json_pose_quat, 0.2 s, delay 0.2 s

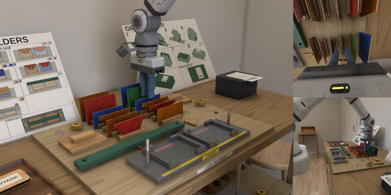R 647 -50 898, 0 0 -100, 98 -21 0, 22. Base. Camera 101 644 1191, 59 -74 -33, -79 -62 -2
{"arm": {"position": [0.647, -0.050, 0.898], "rotation": [0.000, 0.779, 0.627, -0.003], "gripper": 0.022}, "base": [0.000, 0.000, 0.000]}

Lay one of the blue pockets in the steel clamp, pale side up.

{"arm": {"position": [0.648, -0.051, 0.889], "rotation": [0.000, 0.778, 0.628, -0.002]}}
